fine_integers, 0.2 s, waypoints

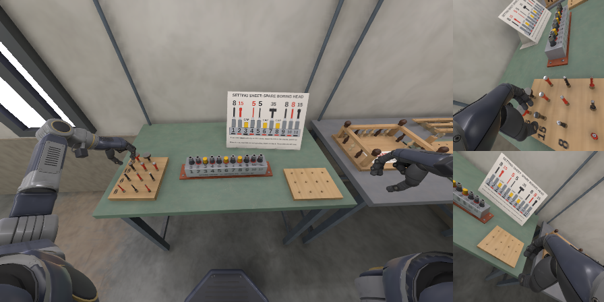R 348 -442 258, 0 1 -100, 100 0 0, 36, tips 15 21 125, 24 72 126, 7 72 125, -10 40 66, -21 40 59. L 555 444 108, 0 0 -100, -69 72 0, 32, tips 15 -23 124, 24 -70 125, 6 -70 125, -10 -40 66, -22 -39 60. Base. Head 0 46. Camera 113 0 615, 70 0 -72, 0 -100 0
34834,-44214,25780,-22182,-22179,-143,3611,1503,2090,12457,2395,7206,12574,665,7196,12532,-961,3990,6634,-2094,3953,5917,55495,44358,10754,-11726,29133,46,3217,1514,-2302,12438,2358,-7022,12521,603,-7014,12495,-987,-4024,6600,-2161,-3917,5987,0,0,0,-33,7984

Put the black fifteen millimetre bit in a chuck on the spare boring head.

34837,-44222,25774,-22182,-22177,-150,3585,1518,2097,12459,2391,7203,12576,669,7212,12537,-965,3982,6632,-2072,3956,5923,55450,44311,10090,-11726,29132,42,2366,1514,-2852,12438,2358,-6622,12521,603,-6614,12495,-1020,-4031,6618,-2131,-3919,5936,5,-1,-2,-41,7994
